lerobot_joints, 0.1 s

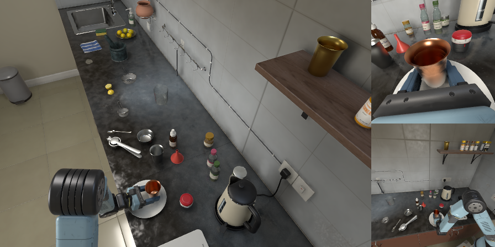R joints -42 34 11 134 -111 71 -15, 643 300 37, 92 -22 -33, -24 -97 1, 59. Camera 402 -161 1100, 46 49 -74, 75 -66 3
{"j1.pos": -41.7, "j2.pos": 33.6, "j3.pos": 11.4, "j4.pos": 134.2, "j5.pos": -110.9, "j6.pos": 71.4, "j7.pos": -15.3, "grip.pos": 62}

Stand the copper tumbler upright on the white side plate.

{"j1.pos": -41.7, "j2.pos": 33.7, "j3.pos": 11.3, "j4.pos": 134.3, "j5.pos": -111.0, "j6.pos": 71.4, "j7.pos": -15.1, "grip.pos": 99}
